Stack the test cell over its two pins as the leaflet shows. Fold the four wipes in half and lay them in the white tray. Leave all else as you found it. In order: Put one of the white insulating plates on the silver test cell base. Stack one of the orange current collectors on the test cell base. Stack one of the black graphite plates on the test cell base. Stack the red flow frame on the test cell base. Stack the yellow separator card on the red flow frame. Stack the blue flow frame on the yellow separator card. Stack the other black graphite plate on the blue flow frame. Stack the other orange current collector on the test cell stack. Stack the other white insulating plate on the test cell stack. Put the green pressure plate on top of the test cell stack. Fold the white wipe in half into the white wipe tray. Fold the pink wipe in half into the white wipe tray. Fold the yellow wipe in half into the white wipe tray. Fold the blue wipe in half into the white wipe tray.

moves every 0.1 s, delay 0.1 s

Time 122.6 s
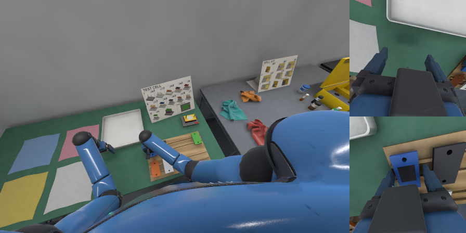C554 R461711324500600500596500528071e526649278 L390691310500600500595500530094e435651247 E483554

R500500500500500500497
R500500500
R500500500500500500497
hold
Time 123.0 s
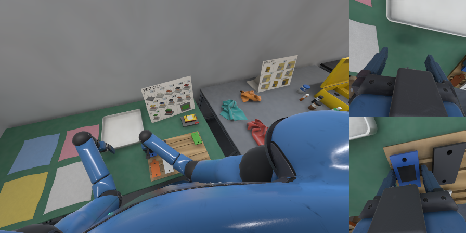C554 R461711324500600500596499528065e526649278 L390691310500600500595500530094e435651247 E483554

R500499500500500500497
hold
R500500500500500500497
hold
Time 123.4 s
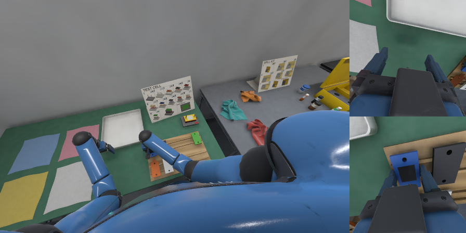C554 R461710324500600500596499528059e526649278 L390691310500600500595500530094e435651247 E483554

R500500500500500500497
hold
R500500500500500500497
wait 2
R500499500
R500496500500500500497
R500488500
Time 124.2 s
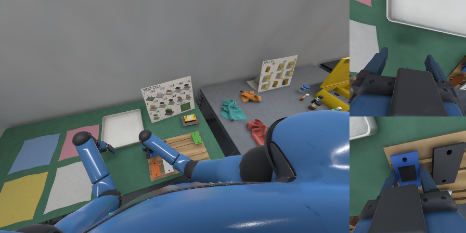C554 R461710324501600500596499528055e526649278 L390691310500600500595500530094e435651247 E483554

R501480501
R505477504500497500500
R510478508500493500500
R516484514500489500500
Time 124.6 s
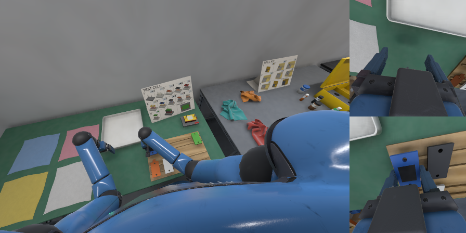C554 R462702325500600500595500532055e527649278 L390691310500600500595500530094e435651247 E483554

R521489519500486500500
R524491521500484500500
R524492521500483500500
R524492522500483500500
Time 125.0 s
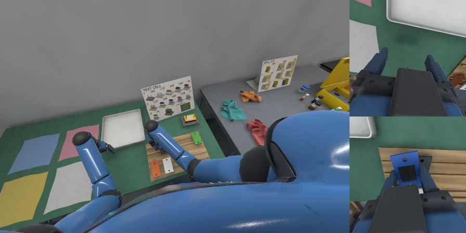C554 R471697333500600500586500552055e530650280 L390691310500600500595500530094e435651246 E483554

R524491522500484499500
R524491521500484499500
R524492521500483500500
R524492522500483500500
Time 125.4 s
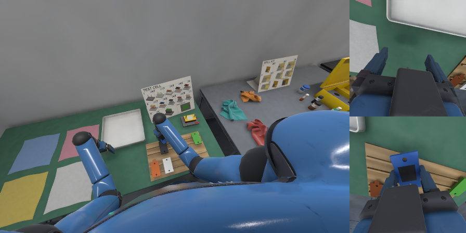C554 R482693343500600500570500572055e532650283 L390691310500600500595500530094e435651247 E483554

R524491522500484500500
R524491522501484499500
R524491521501483499500
R524491521500483500500
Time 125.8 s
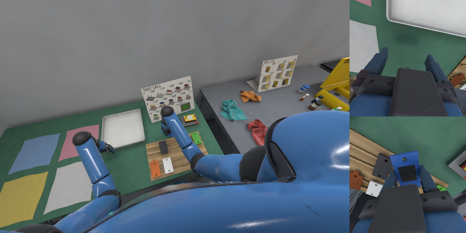C554 R492690353500600500550500587055e534649287 L390691310500600500595500530094e435651246 E483554

R524492521500483500500
R525492522500484500500
R526493524500484500500
R529496526500484499500
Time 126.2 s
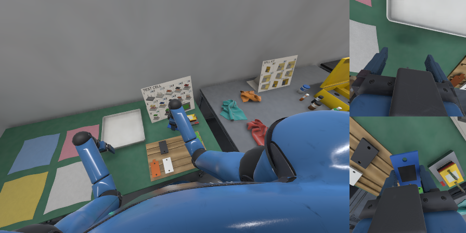C554 R503686363499600499526501597055e536648292 L390691310500600500595500530094e435651247 E483554

R532497529501484499500
R534498530501484500500
R534499531500485500500
R535500532500485500500
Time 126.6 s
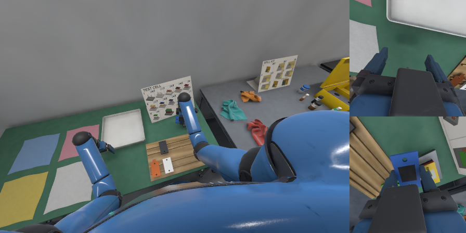C554 R517685376500600499502501600055e539645300 L390691310500600500595500530094e435651246 E483554

R534499531501485499500
R530500527501486499500
R524502521500489500500
R515504513501493500500
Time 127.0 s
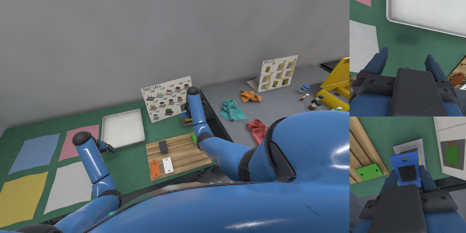C554 R530686389500600499480501598055e542640310 L390691310500600500595500530094e435651246 E483554

R506505505
R502504501
hold
hold
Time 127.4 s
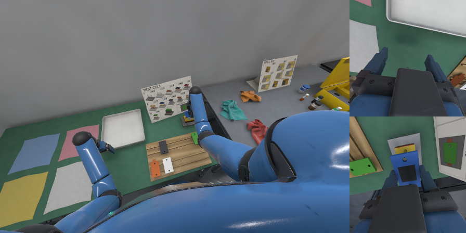C554 R533688391500600500476500597055e544638313 L390691310500600500595500530094e435651247 E483554

R499500500
R499502500
R500503500
R500505499
R500507499
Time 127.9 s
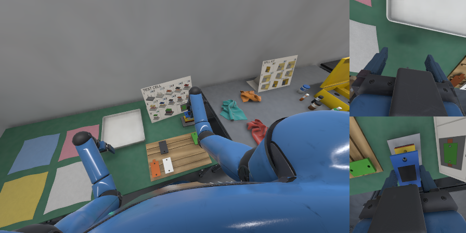C554 R533689391500600500476500597055e544638312 L390691310500600500595500530094e435651246 E483554

R500510499
R500513500
R500516500
R500516500
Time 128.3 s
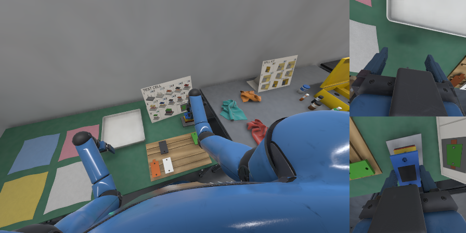C554 R533693391500600500476500597055e544639312 L390691310500600500595500530094e435651247 E483554

R500514500
R500510500
R500507500
R500504500
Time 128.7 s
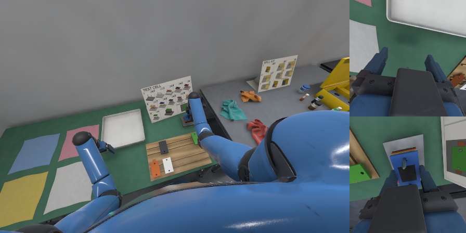C554 R533700391500600500476500597055e544639312 L390691310500600500595500530094e435651246 E483554

hold
hold
R500501499500500500521
hold
hold
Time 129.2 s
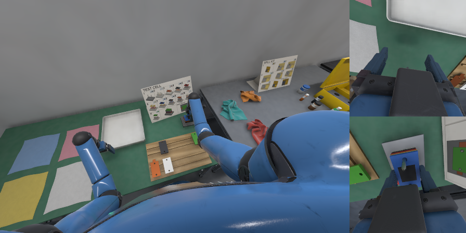C554 R533701391500600500476500597055e544639312 L390691310500600500595500530094e435651247 E483554

hold
hold
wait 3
R500498500
R500494500
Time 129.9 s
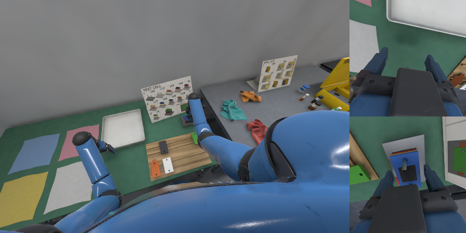C554 R533701391500600500476500597076e544639312 L390691310500600500595500530094e435651247 E483554

R500485500
R500476500
R499470499
R497470496499502500500
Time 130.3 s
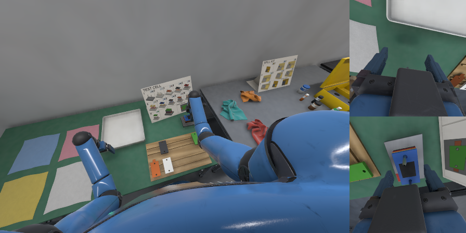C554 R533695391500600500476500597076e544639312 L390691310500600500595500530094e435651246 E483554

R491479489499507500500
R485489483500512500500
R481497479500516500500
R480500476500517500500
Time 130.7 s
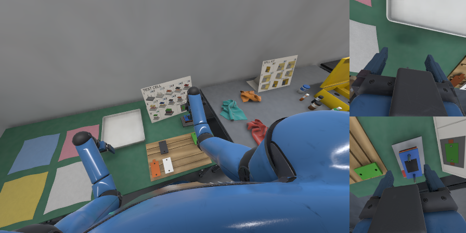C554 R529685387500600500486500599076e542640309 L390691310500600500595500530094e435651246 E483554

R479501475499517500500
R479502475499518500500
R479503476500518500500
R479504476500517501500
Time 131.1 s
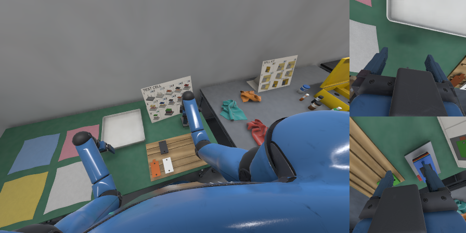C554 R520686376501600500513500599076e540645301 L390691310500600500595500530094e435651247 E483554

R479505476500517501500
R479507475499518500500
R479508475499518500500
R479507476500517500500
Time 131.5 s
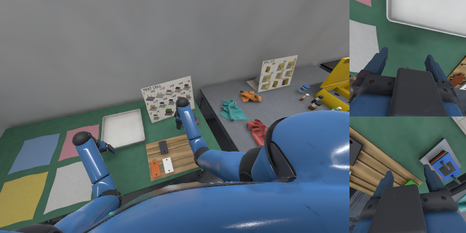C554 R511688365500600500539500592076e539648293 L390691310500600500595500530094e435651247 E483554

R479507476500517501500
R479508475500518501500
R479508475500518500500
R479507476499517500500
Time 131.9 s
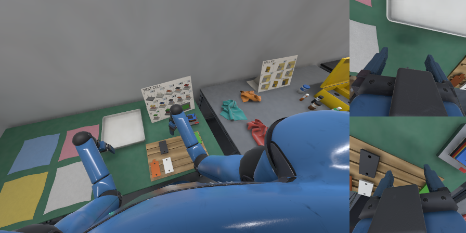C554 R502692354500600500562500578076e538650285 L390691310500600500595500530094e435651247 E483554

R479507476499517501500
R479507476500518501500
R479508475500518500500
R479507475500517500500
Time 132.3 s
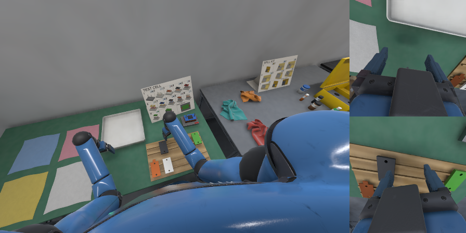C554 R493695344500600500581500559076e538652279 L390691310500600500595500530094e435651247 E483554

R479507476500517500500
R480508477499517501500
R485511482499513501500
R490514489500508500500
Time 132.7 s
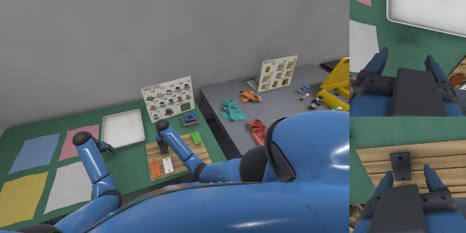C554 R484698333500600500594500535076e538652275 L390691310500600500595500530094e435651247 E483554

R495517495500504500500
R499519498
R500518499
R500515500
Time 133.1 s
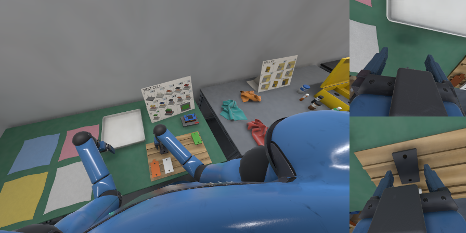C554 R481706330500600500596500528076e538653274 L390691310500600500595500530094e435651247 E483554

R500509500
R500504500
hold
hold
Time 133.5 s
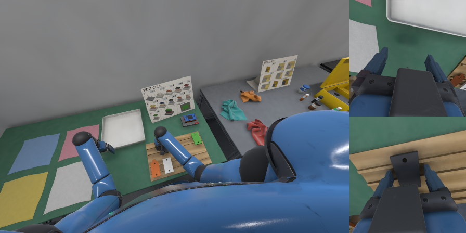C554 R481710330500600500596500528076e538653274 L390691310500600500595500530094e435651247 E483554

hold
R501500500500500500497
hold
hold
R500499500500500500497
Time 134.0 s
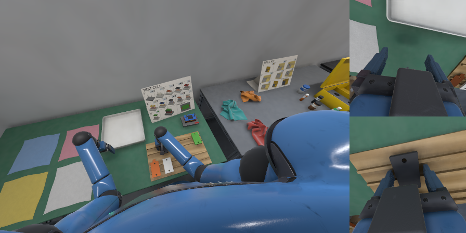C554 R481710330500600500596500528073e538653274 L390691310500600500595500530094e435651247 E483554

hold
R499500500500500500497
hold
R500500500500500500497
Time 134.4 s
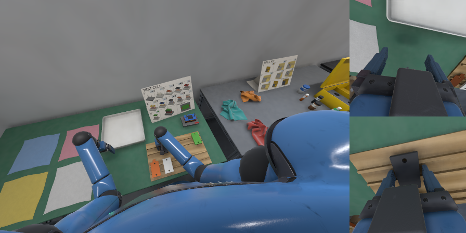C554 R481710330500600500596500528067e538653274 L390691310500600500595500530094e435651247 E483554

hold
R501499500500500500497
hold
R500500499500500500497
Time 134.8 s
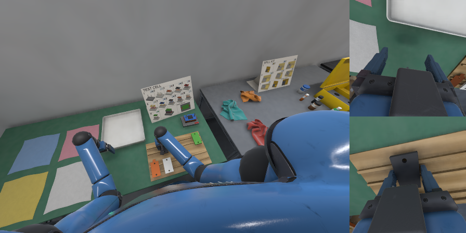C554 R481710330500600500596500528061e538653274 L390691310500600500595500530094e435651247 E483554

hold
R500500500500500500497
hold
R500500500500500500497
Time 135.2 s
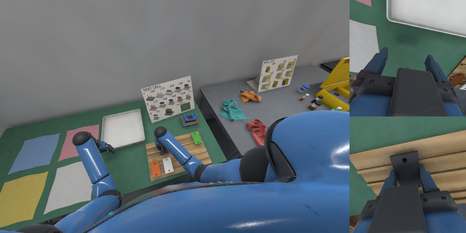C554 R481710330500600500596500528056e538653274 L390691310500600500595500530094e435651247 E483554

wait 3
R500500500500500500497
hold
hold
R500498500
R500495500
R500486500
R501479501500499500500
R504477505500496500500
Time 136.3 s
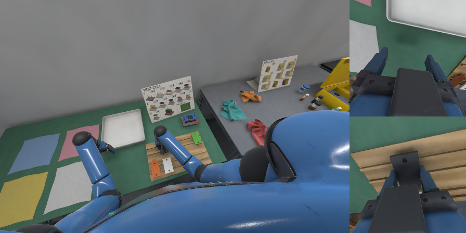C554 R481706330500600500596500528056e538653274 L390691310500600500595500530094e435651246 E483554

R509478509500492500500
R513484515500488500500
R516489519500485500500
R518490521500483500500
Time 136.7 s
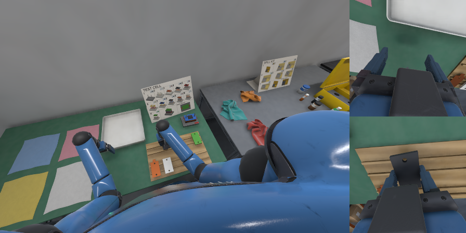C554 R486698335500600500591500542056e538652275 L390691310500600500595500530094e435651247 E483554

R518491521501482500500
R518491520501482500500
R518491520500483500500
R518491520500483499500
